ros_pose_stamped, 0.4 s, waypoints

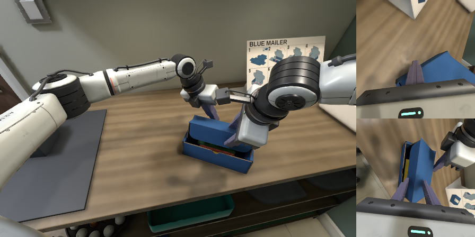R 501 -11 123, 40 18 -90, 92 -2 40, 48. L 627 50 60, 25 -45 -86, -36 -86 35, 0. Base. Head 20 42. Camera 148 29 473, 70 26 -67, 34 -94 0
right_pose: {position: {x: 0.5009, y: -0.0109, z: 0.1227}, orientation: {x: 0.683, y: 0.696, z: 0.208, w: 0.080}}
right_gripper: {position: 0.0477}
left_pose: {position: {x: 0.6268, y: 0.0500, z: 0.0601}, orientation: {x: 0.951, y: -0.155, z: 0.164, w: 0.213}}
left_gripper: {position: 0.0000}
base: {forward: 0.0000, left: 0.0000, turn_left: 0.000}
head: {pan: 0.351, tilt: 0.732}

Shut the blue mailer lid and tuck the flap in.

right_pose: {position: {x: 0.4907, y: -0.0108, z: 0.1042}, orientation: {x: 0.677, y: 0.695, z: 0.223, w: 0.094}}
right_gripper: {position: 0.0568}
left_pose: {position: {x: 0.6267, y: 0.0499, z: 0.0595}, orientation: {x: 0.951, y: -0.155, z: 0.163, w: 0.212}}
left_gripper: {position: 0.0002}
